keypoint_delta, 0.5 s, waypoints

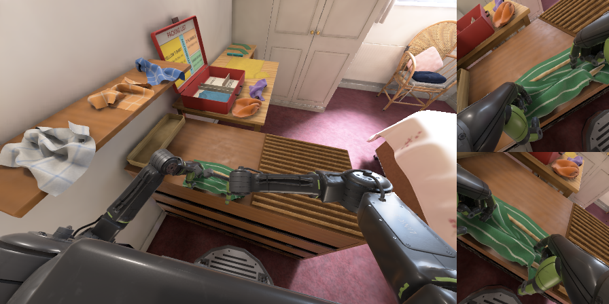R 9 591 279, -19 97 -17, 24 21 95, 57, tips 15 -1 126, 15 98 125, 6 44 70, -10 41 63, -21 39 57. L -137 590 324, 6 97 -24, -34 -21 -92, 16, tips 17 -25 108, 17 -69 110, 6 -44 74, -10 -40 66, -22 -39 59. Base. Head 12 50. Camera 1316, 0 77 64, 100 0 0

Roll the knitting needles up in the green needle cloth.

R499497496498502493506502523t500489497i500508498m500500504r500500503l500500502 L499499495484494458520510557t499536515i498463514m500500501r500500500l500500500 B500500500 E499500
